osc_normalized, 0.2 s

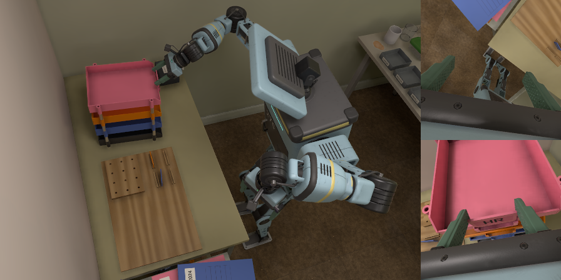R 511 -412 327, 79 -5 -61, -6 -100 1, 73. L 358 371 569, 1 -1 -100, 45 -89 1, 110. Base. Camera 712 762 1611, -22 -51 -83, -96 28 8

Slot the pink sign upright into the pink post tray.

[0.003, 0.001, -0.030, 0.000, 0.000, 0.000, -0.15, 0.000, 0.000, 0.000, 0.000, 0.000, 0.000, -1.00, 0.000, 0.000, 0.000]
